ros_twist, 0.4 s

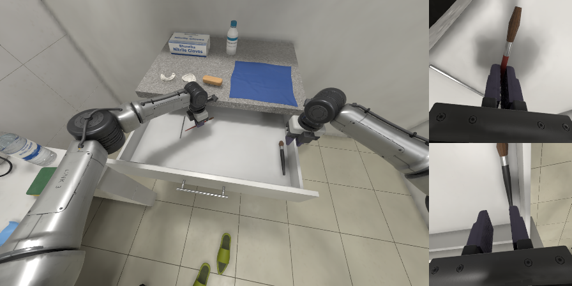R 552 -227 152, 0 0 -100, 2 -100 0, 27. L 643 161 53, 0 0 -100, -75 -67 0, 6. Camera 226 12 603, 50 9 -86, 18 -98 0

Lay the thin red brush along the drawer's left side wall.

right_twist: {linear: {x: 0.000, y: 0.000, z: 0.000}, angular: {x: 0.00, y: 0.00, z: 0.00}}
right_gripper: {position: 0.027}
left_twist: {linear: {x: -0.062, y: 0.150, z: 0.017}, angular: {x: 0.15, y: -0.07, z: 0.59}}
left_gripper: {position: 0.000}
